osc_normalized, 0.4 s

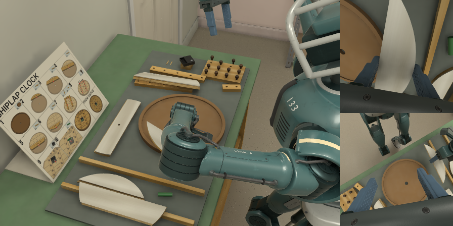R 373 -204 417, -31 27 -91, 32 93 17, 76. L 434 55 113, 19 -21 -96, 24 96 -17, 60. Base. Camera 158 858 1054, 25 -69 -68, -94 -33 -1

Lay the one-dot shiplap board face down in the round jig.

[0.158, 0.179, -0.217, 0.304, 0.471, -0.380, -0.38, 0.033, -0.089, 0.249, -0.426, -0.427, -0.309, 0.08, 0.000, 0.000, 0.000]
